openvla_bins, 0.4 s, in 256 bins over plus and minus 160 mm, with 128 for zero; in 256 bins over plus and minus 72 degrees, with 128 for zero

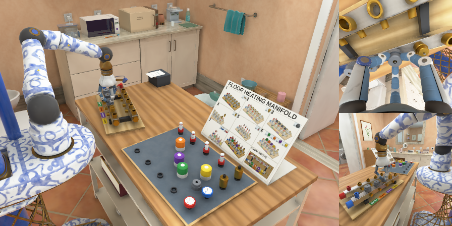R -323 -74 1450, -3 85 53, -48 45 -75, 26, tips 0 -22 147, 17 10 146, -19 10 146. Base. Camera 801, 1 -85 -52

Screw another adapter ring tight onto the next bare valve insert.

128 128 128 128 147 140 26 128 116 133 142 136 136 114 137 137 128 128 128
